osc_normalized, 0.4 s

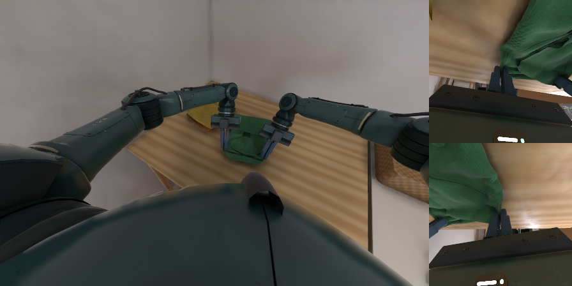R 443 -97 800, -54 19 -82, -16 -98 -12, 4. L 456 66 799, -56 -10 -82, 0 -99 12, 5. Base. Head 14 53. Camera 101 18 1277, 59 15 -79, 25 -97 0

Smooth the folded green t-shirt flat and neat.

[-0.069, -0.003, 0.085, 0.012, 0.148, 0.002, 1.00, -0.066, 0.016, 0.080, 0.010, 0.150, -0.003, 0.87, 0.000, 0.000, 0.000, 0.000, 0.000]
